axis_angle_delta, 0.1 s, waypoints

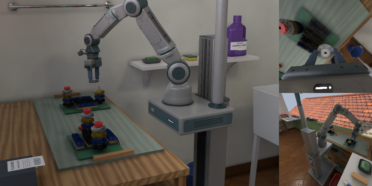R 391 -371 1041, 0 -1 -100, -75 -66 1, 56. Base. Camera 897 1450 1465, -38 -89 -26, -92 40 -2

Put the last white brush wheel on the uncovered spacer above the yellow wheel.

position: 0.2 0.1 -0.4; rotation: -0.17 0.97 0.18 0.4; gripper: 4.6
base: 0.0 0.0 0.0
